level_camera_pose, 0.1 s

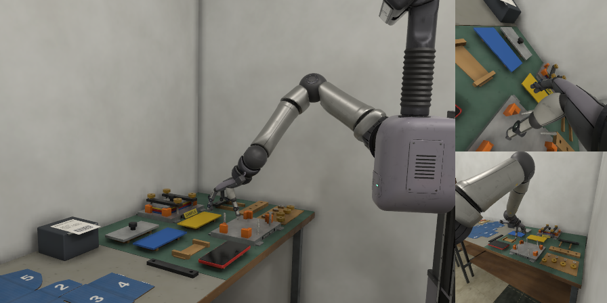R -5 370 1233, 0 100 1, -86 -1 51, 81, tips 13 -10 103, 20 89 104, 6 89 105, -8 34 55. Base. Camera 1307, 0 15 99, 100 -2 0
R499593558500600501414499551081t500500500i500500500m500500500r500500500 B500500500

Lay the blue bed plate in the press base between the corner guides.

R494592557
